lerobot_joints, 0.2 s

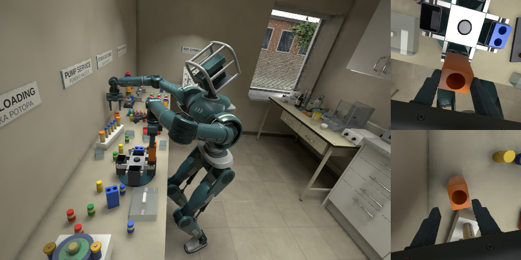R joints 104 62 -116 54 -77 83 -102, 497 -569 141, 0 0 -100, -100 -3 0, 52. L joints 113 26 -99 116 -70 83 -109, 348 50 220, -1 1 -100, -28 -96 -1, 48. Torso joints 356. Base. Camera 534 849 762, -41 -78 -48, -91 39 14
{"right_j1.pos": 104.2, "right_j2.pos": 62.4, "right_j3.pos": -116.0, "right_j4.pos": 54.2, "right_j5.pos": -76.8, "right_j6.pos": 82.8, "right_j7.pos": -102.2, "right_grip.pos": 47, "left_j1.pos": 112.8, "left_j2.pos": 25.7, "left_j3.pos": -98.6, "left_j4.pos": 115.8, "left_j5.pos": -70.5, "left_j6.pos": 83.2, "left_j7.pos": -108.8, "left_grip.pos": 44, "t1.pos": 355.7, "forward.pos": 0.0, "left.pos": 0.0, "turn_left.pos": 0.0}

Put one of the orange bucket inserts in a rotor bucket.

{"right_j1.pos": 104.2, "right_j2.pos": 62.4, "right_j3.pos": -116.1, "right_j4.pos": 54.2, "right_j5.pos": -76.8, "right_j6.pos": 82.8, "right_j7.pos": -102.2, "right_grip.pos": 47, "left_j1.pos": 112.0, "left_j2.pos": 25.6, "left_j3.pos": -99.2, "left_j4.pos": 116.2, "left_j5.pos": -71.6, "left_j6.pos": 82.5, "left_j7.pos": -108.4, "left_grip.pos": 40, "t1.pos": 355.7, "forward.pos": 0.1, "left.pos": 0.2, "turn_left.pos": 0.0}
